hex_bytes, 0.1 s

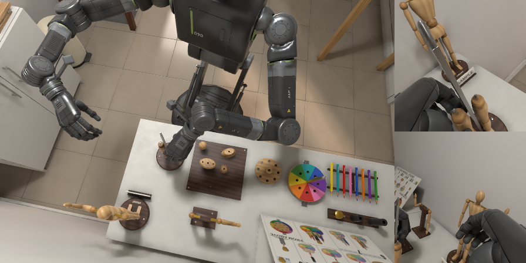R -320 720 274, 54 82 -19, 27 -38 -88, 50, tips 15 14 125, 21 79 126, 4 80 125, -12 80 122, -27 82 109. L -95 866 240, -25 95 18, 51 -3 86, 20, tips 15 -29 124, 21 -65 126, 4 -64 126, -13 -58 122, -27 -60 110. Base. Camera 1033, 0 94 33, 100 0 0

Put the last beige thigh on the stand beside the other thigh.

8008008008008008007A78008008008008008008008008008008008008008008007FF7FF80780680A802F1C800800800800800800800800800800800800800800800800800800
